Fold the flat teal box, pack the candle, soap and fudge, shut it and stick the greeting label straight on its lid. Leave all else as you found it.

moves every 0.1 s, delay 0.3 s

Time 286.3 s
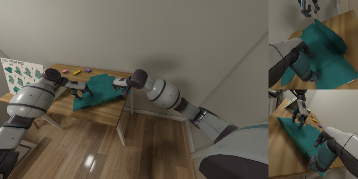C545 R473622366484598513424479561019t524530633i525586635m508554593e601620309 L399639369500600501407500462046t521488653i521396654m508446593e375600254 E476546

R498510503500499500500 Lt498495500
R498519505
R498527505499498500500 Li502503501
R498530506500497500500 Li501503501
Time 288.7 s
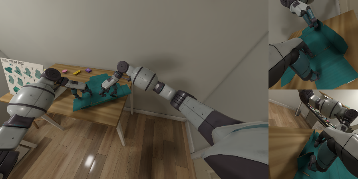C545 R450632364481598490415479452019t524530633i525586635m508554593e573608332 L399639369499600501407500462046t521487654i521396654m508446593e375600254 E476546

R502473510
R504469517
R508478534500502499500t499500500
R511492551500504498500e496480514 Li502504501
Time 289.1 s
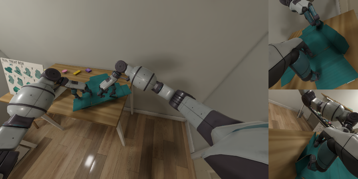C545 R450626364482598490416480450019t525531633i525586635m508554593e572606333 L399639369500600501407500462046t522488653i522396654m508446593e375600254 E476546

R513503562500506497500
R513507564501506497500
R514509564502506497500
R514511562502505497500
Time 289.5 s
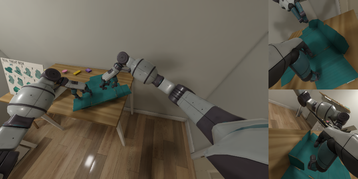C545 R455620381484598491413481454019t524531633i525586635m508554593e570598339 L399639369500600501407500462046t521488653i522396654m508446593e375600254 E476546

R512519553502505498500
R508530540501504498500
R505538524 Lt498493500
R502538512
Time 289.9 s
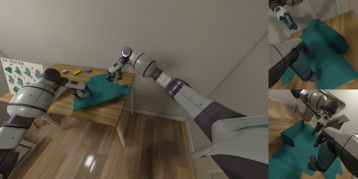C545 R461624405486599493410484460019t524531633i525586635m508554593e564592343 L399639369500600501407500462046t521488653i522396654m508446593e375600254 E476546

R500535504
R500529502e501507496 Li502505500
R499523501
R498518501
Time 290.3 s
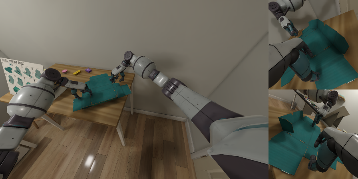C545 R463637411487599494409485462019t524531633i525586635m508554593e560594342 L399639369500600501407500462046t521488653i522396654m508446593e375600254 E476546

R496512501
R494509500t500499501 Li501505501
R491508498
R490508498
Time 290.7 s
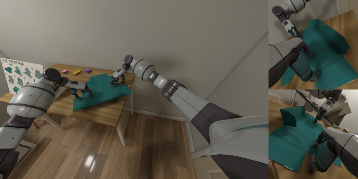C545 R463642411487599495408486462018t524531632i525586635m508554593e560595342 L399639369499600501407500462047t521488653i521396653m508446593e375600254 E476546

R490508498t500499502 Lt499492500
R490509497 Li503504501
hold
R491510498 Lt499491500
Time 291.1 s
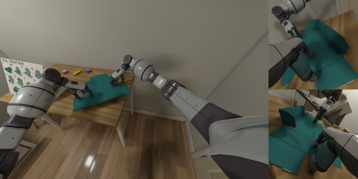C545 R461642410488599495408487462020t524529633i525586635m508554593e559595342 L399639369500600501407500463047t521488653i521397654m508446593e375600254 E476546

hold
Rt500503500
Lt499491500i503503501
R493508498499500501500
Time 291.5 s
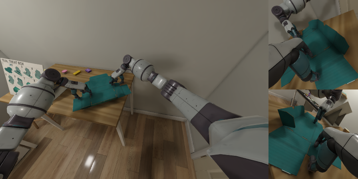C545 R461642410488599496408487463022t525527634i525586635m508554593e559595342 L398639369500600502407500462047t521488653i521397654m508446593e375600254 E476546

R494504499t499505499 Lt499491500
R495502499t499506499 Lt499491500i503503500
R494500499499500501500
R494499499t500507498
R494497499t500508497
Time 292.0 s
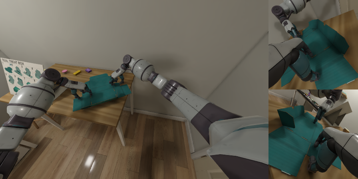C545 R461642410488599496408487463023t524527635i525586635m508554593e559595341 L399639369500600501407500462046t521488653i521396654m508446593e375600254 E476546

R493494499t500509497
R492490499t500510496
R490487498 Li502504501
R487486497t501511496
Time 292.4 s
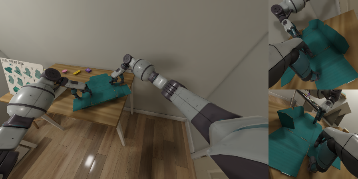C545 R461640410488599496408487463023t524526635i525586635m508554593e560595341 L399639369500600501407500462046t522488653i522396654m508446593e375600254 E476546

R483486495
R480489494t501510497
R478493493t501510498 Li502504500
R478496493
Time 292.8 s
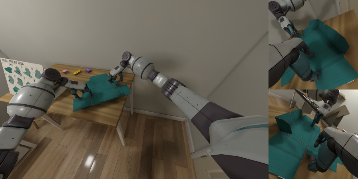C545 R457632409487599496408487463019t524531631i525586635m508554593e559593343 L398639369500600501407500462046t521488653i522396654m508446593e375600254 E476546

R477499493t500503501 Li502504500
R478501493t500498503e491499501
R479503493t500495505e491499500 Lt498492499
R480505494t500493505 Li502505501
